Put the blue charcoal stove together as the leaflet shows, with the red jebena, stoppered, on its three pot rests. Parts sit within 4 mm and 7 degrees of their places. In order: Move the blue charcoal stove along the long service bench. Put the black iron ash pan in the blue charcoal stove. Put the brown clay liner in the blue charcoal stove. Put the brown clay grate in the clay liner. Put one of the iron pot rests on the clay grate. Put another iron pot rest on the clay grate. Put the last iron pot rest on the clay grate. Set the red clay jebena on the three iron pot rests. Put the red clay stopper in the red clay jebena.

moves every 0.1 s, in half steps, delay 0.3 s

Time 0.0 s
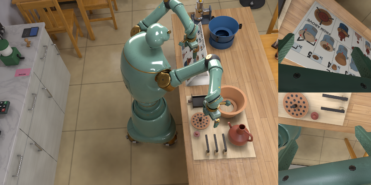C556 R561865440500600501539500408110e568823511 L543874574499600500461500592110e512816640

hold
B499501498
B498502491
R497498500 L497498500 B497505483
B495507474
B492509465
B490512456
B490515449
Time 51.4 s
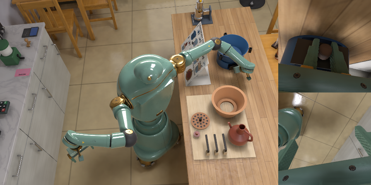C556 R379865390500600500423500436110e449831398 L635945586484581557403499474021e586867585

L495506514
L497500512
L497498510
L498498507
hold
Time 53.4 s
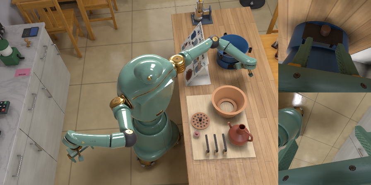C556 R379865390500600500423500436110e449831398 L635931583485582556403499476045e583866589

R498498501 L500498500
R498488501e498490504 L498486501e500488500
R497472502e496474508 L500470503e498470501
R497456502499500498500e496460511 L500454503e498456501
R498448504e495452514 L500444503499500498500e498452501
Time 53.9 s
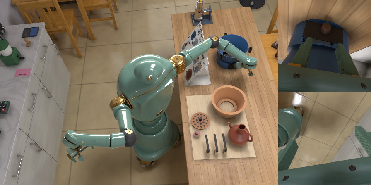C556 R379865390500600500423500436110e449831398 L636931583485581556403499476045e583866589

R498444501e497450515 L500440500e497452502
R502450499e500456513 L502448499e499456498
R502462499e502466509 L502460499e502462496
R502476499501500502500e502476503 L502474499503500500500e502466493
R500490497e502490499 Le502482493
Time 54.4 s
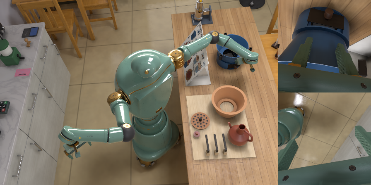C556 R379852391501600500423501436110e447820401 L636917584486582556403500476045e583856589

Le500496497
R500500500 Le498504501
Le498502501
Le498500501
hold
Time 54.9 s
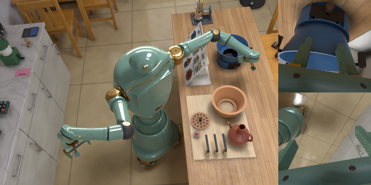C556 R379848390500600500423500436110e448815402 L636913583485581557403500476045e583849588

hold
L492494481
L483490455497500500500
L472484425488502497500
L465478403479502496500
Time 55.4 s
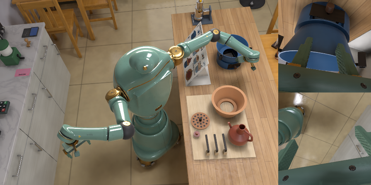C556 R379848390500600500423500436110e448815402 L636913583485581557403500475045e583850588

L458474385475502494500
L456474372472502494500
L456474372471502495500
L453472369469502496500
L455470370471502495500
